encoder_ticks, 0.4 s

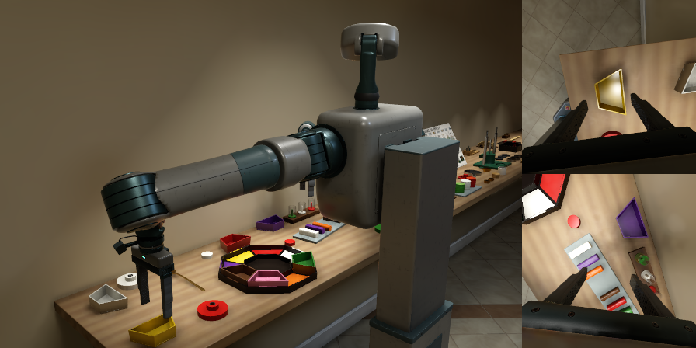R joints 55 54 -49 97 -109 103 -25, 598 -414 177, 0 0 -100, 86 -51 0, 94. L joints 72 88 -99 125 73 -68 -48, 372 488 97, 0 0 -100, 100 3 0, 95. Torso joints 858. Base. Camera -639 1086 764, 69 -68 -26, -71 -71 -1
2670,2667,1486,3157,812,3215,1759,94,2862,3045,917,3469,2874,1275,1505,95,858,0,0,2048

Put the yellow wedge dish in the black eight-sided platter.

2671,2666,1486,3156,812,3215,1759,94,2849,3033,908,3458,2859,1292,1514,95,858,0,0,2048
